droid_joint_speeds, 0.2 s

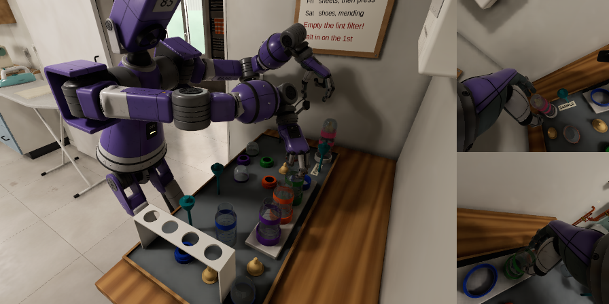R joints 107 -13 -95 54 57 -98 111, 570 95 1033, 2 1 -100, 70 -71 0, 43, tips 15 18 125, 24 76 126, 6 76 125, -10 43 55. L joints 82 62 -34 100 60 -94 32, 527 369 1171, 0 0 -100, -99 -17 0, 54, tips 15 -12 124, 24 -81 126, 6 -81 126, -10 -40 66. Torso joints 487. Base. Camera 733 -527 1477, -47 71 -53, 84 54 -2

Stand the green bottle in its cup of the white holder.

[0.14, 0.07, 0.12, 0.13, 0.05, -0.15, -0.04, 0.48, 0.000, -0.008, 0.000, 0.000, 0.009, 0.000, 0.000, 0.001, 0.000, 0.000, -0.008, 0.019, 0.02, -0.01, 0.00, -0.03, 0.00, -0.01, -0.02, 0.44, 0.000, 0.000, 0.000, 0.000, 0.000, 0.000, 0.000, 0.000, 0.000, 0.000, 0.000, 0.000, 0.000, 0.000, 0.000, 0.00]
